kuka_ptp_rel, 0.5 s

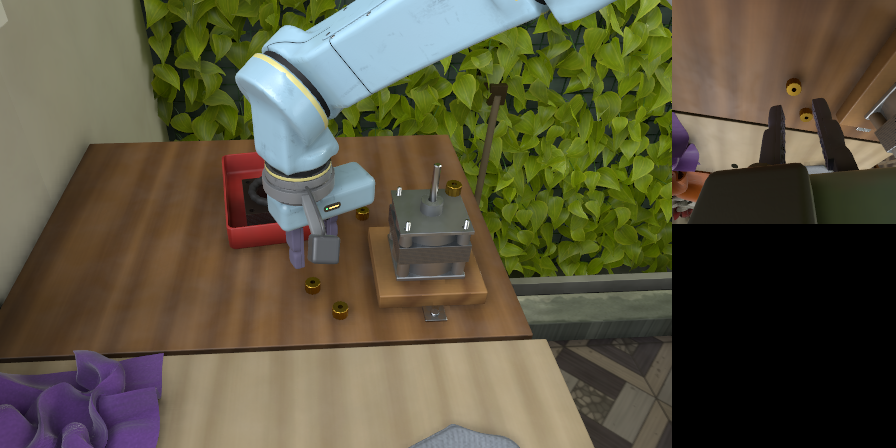R joints 11 51 -20 79 3 62 12, 625 -231 58, 0 0 -100, -90 -43 0, 26. Torso joints 462. Camera 618 214 463, -5 -77 -63, -100 6 1

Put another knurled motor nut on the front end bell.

PTP_REL {A1 0.32, A2 1.33, A3 0.75, A4 -0.08, A5 0.37, A6 -1.48, A7 -1.17}
